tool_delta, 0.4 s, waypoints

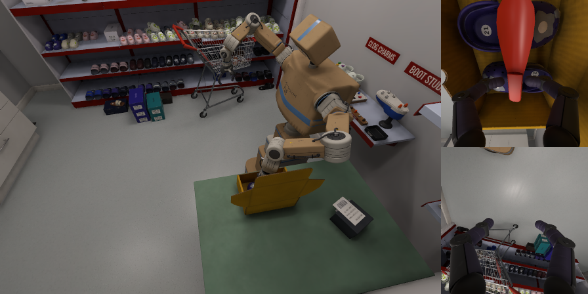R 26 786 1292, 1 98 18, -91 8 -40, 75, tips 0 -46 146, 0 45 146. L 181 899 478, -5 100 -1, 17 0 -99, 32, tips 0 25 130, 0 -24 130. Base. Camera 961, -2 76 65, 100 2 0

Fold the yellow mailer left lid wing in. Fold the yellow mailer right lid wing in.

R500500500500500500499t500500500i500501501 L499494444500500500499t500500500i500500500 B500500500
